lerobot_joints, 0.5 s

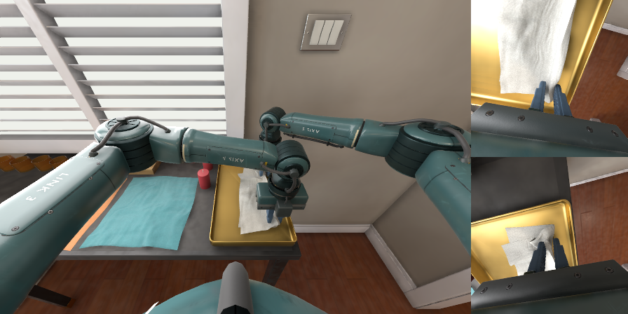R joints 91 24 -97 77 -88 84 -127, 538 -109 28, 0 0 -100, 0 -100 0, 16. L joints 91 -3 -96 92 -89 83 -85, 355 -108 29, 0 -1 -100, 0 -100 1, 16. Torso joints 250. Base. Head 0 38. Camera 116 0 431, 79 0 -62, 0 -100 0
{"right_j1.pos": 91.1, "right_j2.pos": 23.5, "right_j3.pos": -97.2, "right_j4.pos": 76.8, "right_j5.pos": -87.5, "right_j6.pos": 83.7, "right_j7.pos": -126.9, "right_grip.pos": 15, "left_j1.pos": 91.4, "left_j2.pos": -3.1, "left_j3.pos": -96.4, "left_j4.pos": 91.7, "left_j5.pos": -89.0, "left_j6.pos": 83.2, "left_j7.pos": -85.5, "left_grip.pos": 15, "t1.pos": 250.1, "forward.pos": 0.0, "left.pos": 0.0, "turn_left.pos": 0.0, "pan.pos": 0.0, "tilt.pos": 38.1}

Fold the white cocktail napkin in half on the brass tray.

{"right_j1.pos": 91.4, "right_j2.pos": 24.5, "right_j3.pos": -97.1, "right_j4.pos": 77.3, "right_j5.pos": -87.4, "right_j6.pos": 83.9, "right_j7.pos": -127.3, "right_grip.pos": 26, "left_j1.pos": 91.6, "left_j2.pos": -4.4, "left_j3.pos": -96.0, "left_j4.pos": 90.3, "left_j5.pos": -88.7, "left_j6.pos": 83.5, "left_j7.pos": -85.4, "left_grip.pos": 25, "t1.pos": 250.2, "forward.pos": 0.0, "left.pos": 0.1, "turn_left.pos": 0.0, "pan.pos": -0.2, "tilt.pos": 38.1}
